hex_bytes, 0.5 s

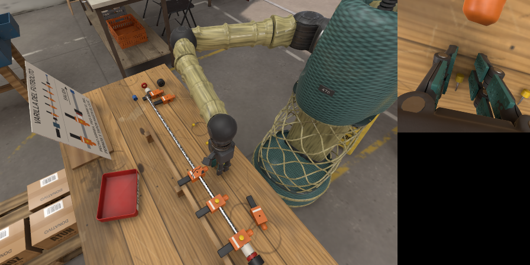R 48 716 386, 0 100 0, -51 0 86, 30. Base. Camera 734, -4 79 61, 100 4 0

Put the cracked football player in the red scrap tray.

80580168C800800800BC0800800800
